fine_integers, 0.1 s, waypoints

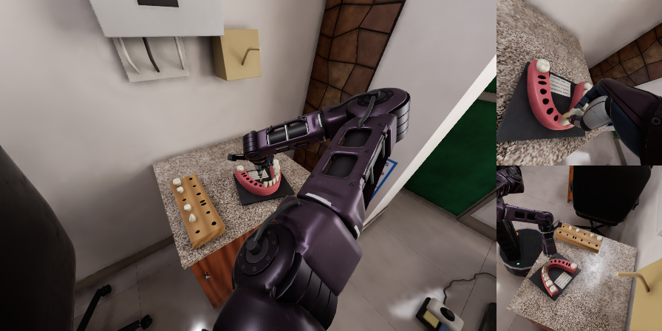R 206 -540 124, -13 -1 -99, 13 -99 -1, 3, tips 13 28 104, 13 51 105, 5 38 52, -9 36 47, -18 35 43. Base. Head -69 39. Camera 80 -83 543, 29 -72 -63, -93 -37 0
20630,-53986,12432,31275,2039,-2031,340,1285,2816,10441,1305,5073,10527,505,3759,5224,-877,3553,4679,-1840,3547,4268,0,0,0,-11965,6786

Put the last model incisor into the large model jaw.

20549,-53976,10047,31376,2291,-2214,42,1348,4118,10027,1491,3909,10101,501,3761,5215,-893,3569,4647,-1783,3457,4266,20,54,13,-11935,6794
